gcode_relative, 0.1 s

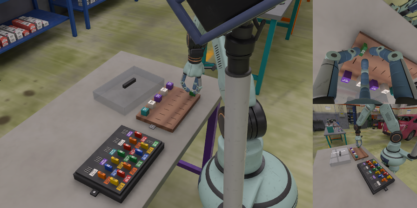R 292 -341 58, -1 2 -100, 0 100 2, 24, tips 0 -20 147, 17 10 147, -17 10 146. Base. Camera -170 766 904, 40 -68 -62, -86 -51 0

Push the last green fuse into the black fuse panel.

G91 G1 X0.0 Y0.0 Z-5.2 A0.0 B0.0 C0.0 S23.8
